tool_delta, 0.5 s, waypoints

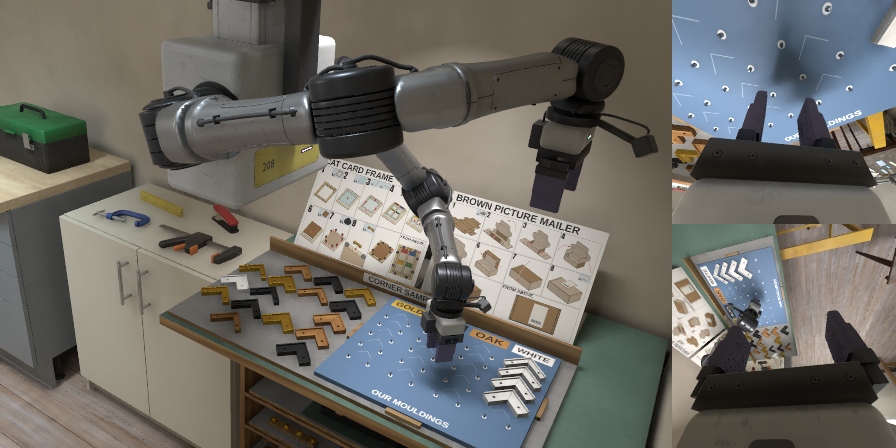R 338 313 816, 0 100 0, -53 0 -85, 94. L 284 809 1094, 1 100 1, 22 0 -97, 40. Base. Camera 902, 3 43 90, 100 -7 0

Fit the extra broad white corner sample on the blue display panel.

R500500500 L364352500500499501499 B500500500
